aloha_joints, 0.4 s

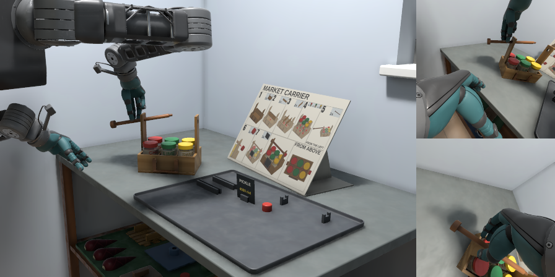R joints 87 27 -102 112 58 -74 59, 449 -19 171, -14 -26 -95, 85 46 -25, 26, tips 15 26 125, 24 67 125, 7 67 125, -10 41 62. L joints -2 16 -90 122 -51 -98 140, 193 -81 84, 40 -56 -72, -71 -69 15, 96, tips 15 12 123, 21 -106 124, 4 -106 125, -13 -107 122. Torso joints 429. Base. Camera -543 -1120 474, 76 60 -25, 62 -78 0
[-0.037, 0.280, -1.566, 2.135, -0.889, -1.716, 2.449, 1.00, 0.015, 0.012, 0.123, 0.021, -0.106, 0.124, 0.004, -0.106, 0.125, -0.013, -0.107, 0.122, 1.518, 0.474, -1.782, 1.959, 1.015, -1.293, 1.032, 0.28, 0.015, 0.026, 0.125, 0.024, 0.067, 0.125, 0.007, 0.067, 0.125, -0.010, 0.041, 0.062, 0.429, 0.000, 0.000, 0.000]

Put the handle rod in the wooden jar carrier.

[-0.037, 0.281, -1.566, 2.135, -0.888, -1.716, 2.449, 1.00, 0.015, 0.012, 0.123, 0.021, -0.106, 0.124, 0.004, -0.106, 0.125, -0.013, -0.107, 0.122, 1.537, 0.466, -1.756, 1.953, 1.049, -1.313, 1.017, 0.28, 0.015, 0.025, 0.125, 0.024, 0.067, 0.125, 0.007, 0.067, 0.125, -0.010, 0.041, 0.065, 0.429, 0.000, 0.000, 0.000]
